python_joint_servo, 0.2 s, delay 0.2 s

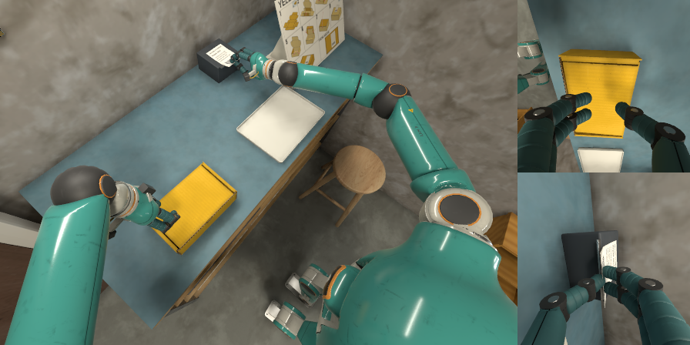R joints 89 69 -72 66 36 -20 62, 816 -408 940, 93 -1 -37, 37 -1 93, 0, tips 0 -7 145, 12 5 146, -12 6 146. L joints 133 58 -103 77 128 -75 -143, 581 129 990, -3 -24 -97, 100 -5 -2, 30, tips 0 24 145, 12 -23 147, -12 -23 146. Torso joints 407. Base. Camera 355 146 1552, 19 -39 -90, -78 -62 11
right.servo_j([1.554, 1.206, -1.255, 1.152, 0.633, -0.346, 1.079])
right.gripper.move(0.000)
right.move_thumb(0.000, -0.007, 0.145)
right.move_index(0.012, 0.005, 0.146)
right.move_middle(-0.012, 0.006, 0.146)
left.servo_j([2.314, 1.011, -1.803, 1.351, 2.238, -1.312, -2.502])
left.gripper.move(0.030)
left.move_thumb(0.000, 0.024, 0.145)
left.move_index(0.012, -0.023, 0.147)
left.move_middle(-0.012, -0.023, 0.146)
torso.move(0.407)
base.move(0.000, 0.000, 0.000)

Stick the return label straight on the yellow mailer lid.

right.servo_j([1.612, 1.348, -1.254, 1.403, 0.643, -0.489, 1.129])
right.move_thumb(0.000, 0.004, 0.139)
right.move_index(0.012, -0.004, 0.142)
right.move_middle(-0.012, -0.002, 0.142)
left.servo_j([2.315, 1.012, -1.803, 1.353, 2.237, -1.312, -2.501])
left.gripper.move(0.029)
left.move_index(0.012, -0.023, 0.146)
left.move_middle(-0.012, -0.023, 0.147)
